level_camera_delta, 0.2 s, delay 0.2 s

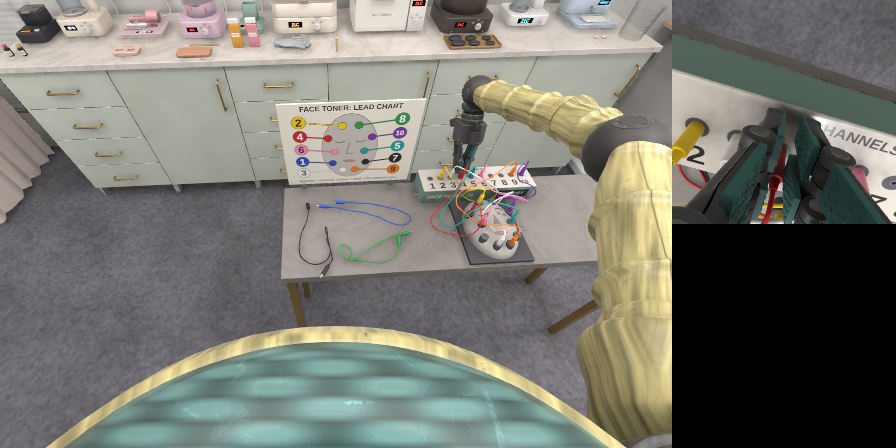R 410 722 776, 1 94 -33, 100 1 7, 11. Base. Camera 809, 0 80 60, 100 0 0

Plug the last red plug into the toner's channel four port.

R500506499500500500515 B500500500
